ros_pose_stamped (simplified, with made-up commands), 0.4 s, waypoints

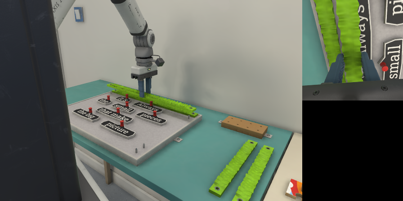R 333 -512 878, 0 -1 -100, -22 97 -1, 29. Base. Camera -386 -16 1183, 75 -55 -36, -59 -81 0
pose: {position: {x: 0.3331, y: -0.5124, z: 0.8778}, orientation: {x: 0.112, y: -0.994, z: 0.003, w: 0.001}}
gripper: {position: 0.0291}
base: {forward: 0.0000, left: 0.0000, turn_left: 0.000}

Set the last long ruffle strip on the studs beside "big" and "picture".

pose: {position: {x: 0.3045, y: -0.3642, z: 0.8774}, orientation: {x: 0.110, y: -0.994, z: 0.001, w: 0.002}}
gripper: {position: 0.0244}
base: {forward: 0.0001, left: 0.0000, turn_left: 0.001}
